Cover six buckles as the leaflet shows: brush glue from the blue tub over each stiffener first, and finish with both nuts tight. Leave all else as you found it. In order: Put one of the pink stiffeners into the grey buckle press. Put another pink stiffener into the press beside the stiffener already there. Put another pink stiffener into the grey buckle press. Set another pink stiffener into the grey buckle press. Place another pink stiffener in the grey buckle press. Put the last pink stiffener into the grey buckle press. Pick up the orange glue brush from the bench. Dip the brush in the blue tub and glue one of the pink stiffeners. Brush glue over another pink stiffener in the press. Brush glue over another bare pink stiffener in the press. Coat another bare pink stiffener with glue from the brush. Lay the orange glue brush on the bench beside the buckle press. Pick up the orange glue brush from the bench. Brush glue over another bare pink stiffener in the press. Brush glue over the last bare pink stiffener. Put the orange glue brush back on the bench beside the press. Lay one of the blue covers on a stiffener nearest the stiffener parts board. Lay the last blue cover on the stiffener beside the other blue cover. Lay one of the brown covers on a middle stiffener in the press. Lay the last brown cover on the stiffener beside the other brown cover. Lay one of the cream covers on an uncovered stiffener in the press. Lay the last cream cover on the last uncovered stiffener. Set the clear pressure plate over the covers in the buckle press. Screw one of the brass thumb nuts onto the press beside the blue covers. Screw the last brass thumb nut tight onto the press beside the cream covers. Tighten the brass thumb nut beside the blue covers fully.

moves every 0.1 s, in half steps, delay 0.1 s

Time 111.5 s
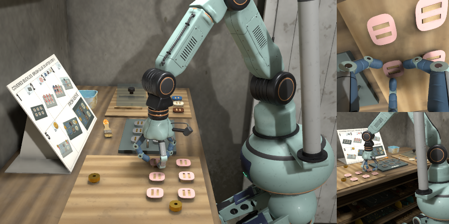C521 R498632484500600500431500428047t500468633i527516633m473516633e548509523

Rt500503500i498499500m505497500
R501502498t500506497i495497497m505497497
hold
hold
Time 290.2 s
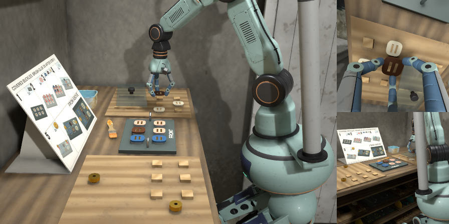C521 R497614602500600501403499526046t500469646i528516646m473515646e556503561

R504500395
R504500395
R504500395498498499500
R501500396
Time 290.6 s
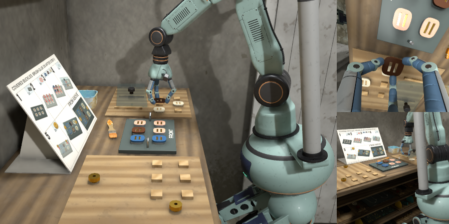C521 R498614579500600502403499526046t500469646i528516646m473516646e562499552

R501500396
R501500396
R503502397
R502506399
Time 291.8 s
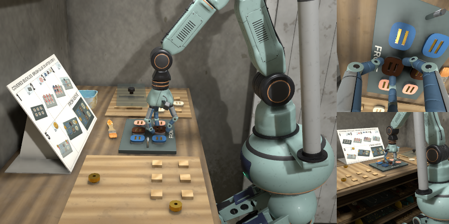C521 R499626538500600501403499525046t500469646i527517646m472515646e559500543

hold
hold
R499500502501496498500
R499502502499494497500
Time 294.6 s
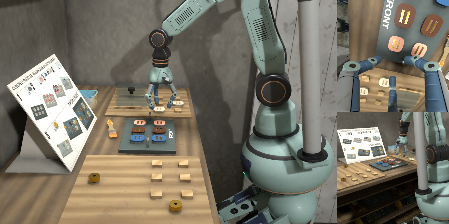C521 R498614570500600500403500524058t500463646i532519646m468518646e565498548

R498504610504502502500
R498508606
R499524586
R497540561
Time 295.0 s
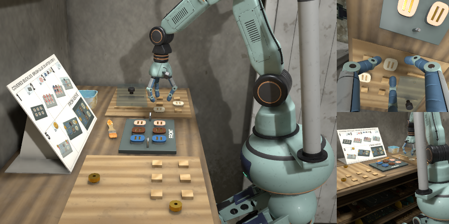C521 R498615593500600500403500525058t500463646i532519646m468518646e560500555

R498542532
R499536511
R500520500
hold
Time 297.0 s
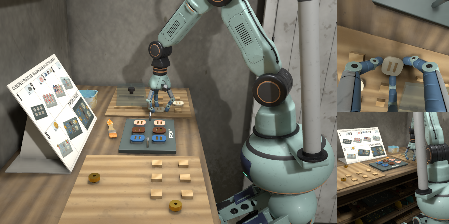C521 R498630599500600500403500526051t500467646i529517646m471517646e550507562

Rt500499500i501500500m499500500
Rt500503499i495497499m504497499
R500498500t500507498i490494497m509494497
R500496500t500510497i487493496m513493496
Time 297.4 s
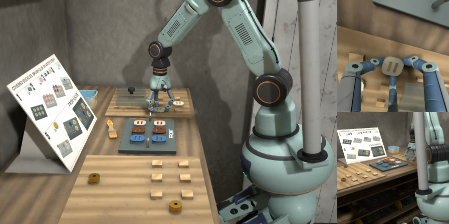C521 R498630599500600500403500526049t500468646i528516646m472516646e550507562

R500492500
R500486500i489493496
R500478500
R500460500m511495496
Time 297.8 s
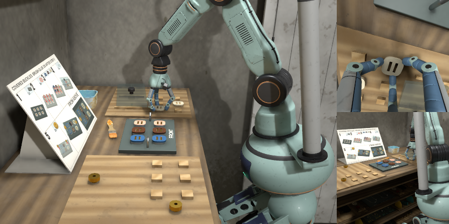C521 R498627599500600500403500526047t500469646i527516646m473515646e551506562

R498444495
R488442470
R476452440
R467472417
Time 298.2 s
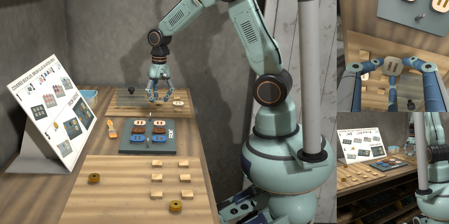C521 R496616594500600501403500526046t500469646i528516646m474515646e556503558

R461490406
R459500400
R461502401497500501500
R461504401
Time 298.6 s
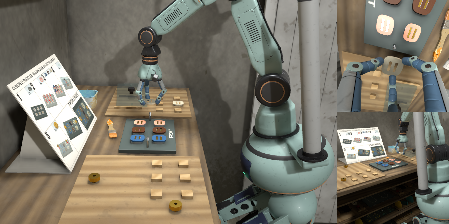C521 R487614574500600501403500526046t500469646i528516646m474515646e557502552

R463512407
R472534433
R484552464
R494552486
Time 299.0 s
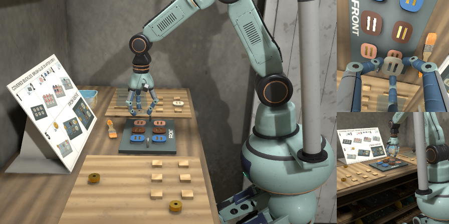C521 R480619557500600501403500526046t500469646i528516646m474515646e552504548

R497538496
R500520500
hold
R501500503500502500500
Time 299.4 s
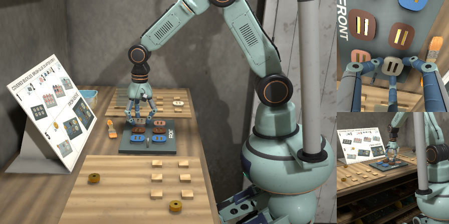C521 R480626555500600500403500526046t500469646i528516646m474515646e547507548

hold
hold
R499504502500498500500
R499506502501496498500
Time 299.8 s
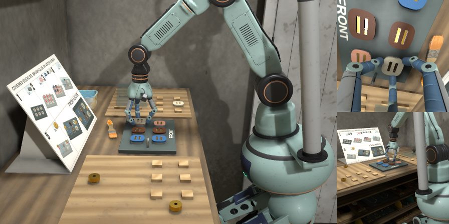C521 R480626556500600500404500526046t500469646i528516646m474515646e547507548

R497508501501496498500
R498508499
R500506500
hold
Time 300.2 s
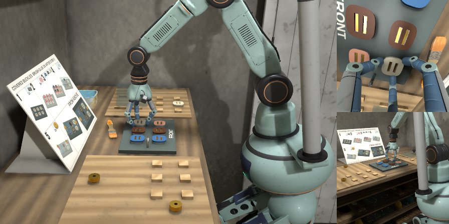C521 R480628556501600500403500524046t500469646i528516646m474515646e545508548

hold
hold
Rt500504499i494496498m505498498
Rt500499500i499500500m501500500
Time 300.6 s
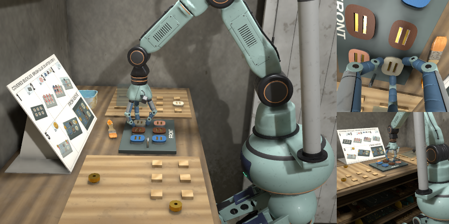C521 R480628556500600500403500524047t500469646i528516646m474515646e545508548

Rt500498500i502501500m498501500
Rt500496500i504502500m497502500
Rm497502500
Rm497502500
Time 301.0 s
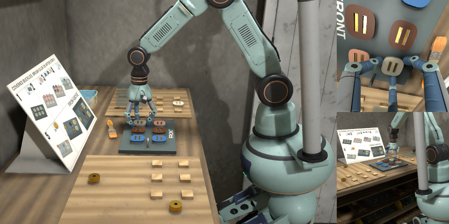C521 R480628556500600500403500524053t500465646i530517646m471517646e545508548

Rt500499500i501501500m497502500
Rt500499500
R500488500
R500468500500502500500
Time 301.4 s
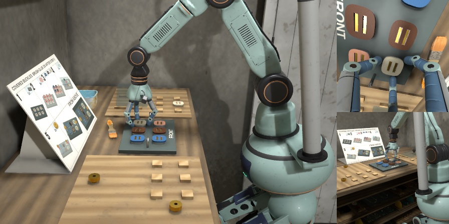C521 R480628556501600500403500524057t500463646i532518646m468518646e545508548

R507448508500508500500i501500500
R516434523500514500500
R527446544498518499500
R540474568500520500500
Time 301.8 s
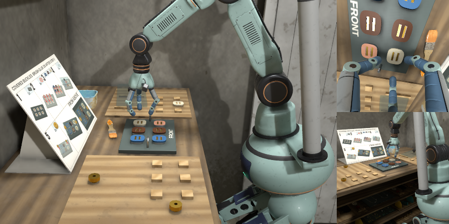C521 R482616559500600500405500532058t500463646i532518646m468519646e552504548

R549494582500520500500
R552500585500518500500
R552500585500518500500
R552500585501518498500
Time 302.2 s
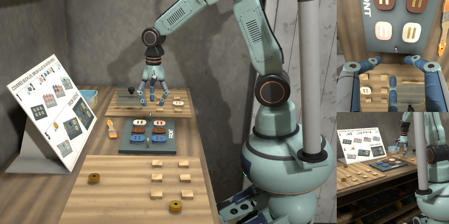C521 R493614577500600499411500545058t500463646i533518646m468519646e559501551

R553500588503518499500
R552500585503518499500
R551500587503518499500
R552502585500518500500
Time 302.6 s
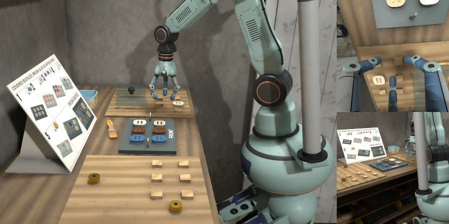C521 R504614596500600500418500557058t500463646i533518646m468519646e562500555

R550504584500520500500
R549506583503522499500
R543516572503518499500
R532530553
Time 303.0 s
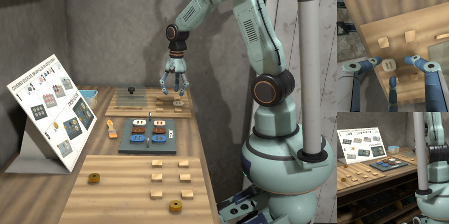C521 R515615614499600500428500569058t500463646i533518646m468519646e562500561

R518538531
R507536512
R501526503
hold
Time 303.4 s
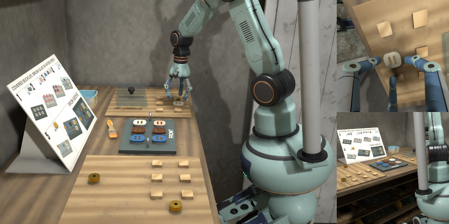C521 R519623620500600500429500570058t500463646i533518646m468519646e560503567

hold
hold
R501516498
R503530499501500498500
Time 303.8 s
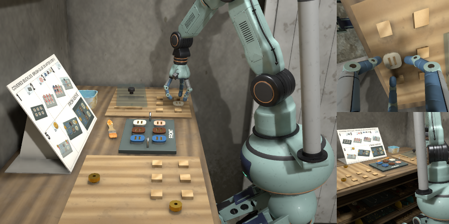C521 R519624620500600500429499570058t500463646i533518646m468519646e559503567

R503532499
R501524498
R501514498
hold
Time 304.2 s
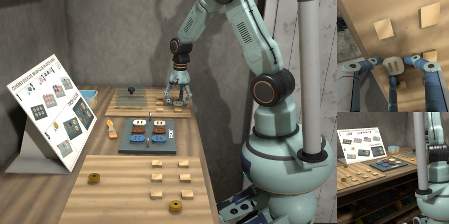C521 R519630620500600500429500570058t500463646i533518646m468519646e557505569

hold
hold
R500500500t500504500i496498500m504498500
R500500500500502500500
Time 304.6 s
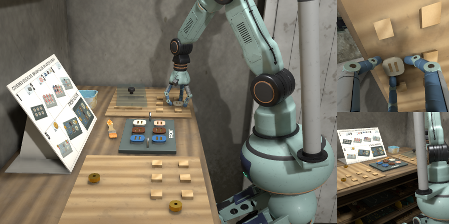C521 R519630620500600501429500570058t500463646i533518646m468519646e556505570

Rt500504500i496498500
Rt500504500i496498500m503498500
Rt500504500i496498500m503498500
Rt500499500i500501500m503498500
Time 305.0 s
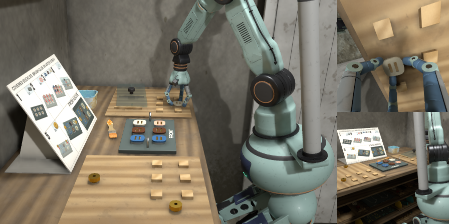C521 R519630620500600501429500571050t500468646i529516647m472517646e556505570

Rt500503499i496498499m504498499
Rt500507498i491495497m508495497
R500496500t500511497i487492495m511493496
R500492500m511493496
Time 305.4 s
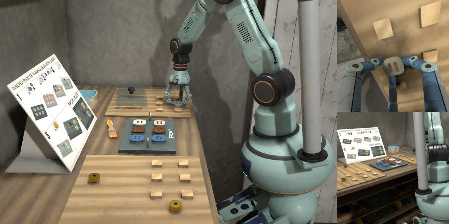C521 R519630620500600500429500571047t500468646i528516646m473516646e556505570

R500486500
R500480500
R500462500
R498446495i489492496
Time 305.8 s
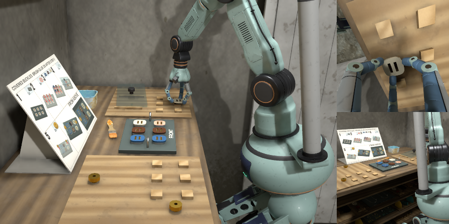C521 R520626620500600501429500571047t500469646i527516646m473516646e558504568

R490442471
R481450442
R475470419
R470490406
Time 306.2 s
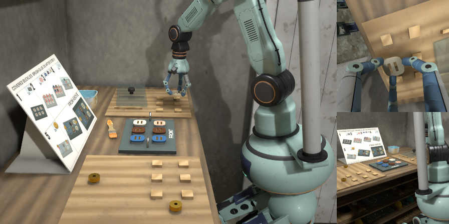C521 R517615611500600501429499571047t500468646i527516646m473516646e563500560

R468500400
R468500400
R469500398
R468502400
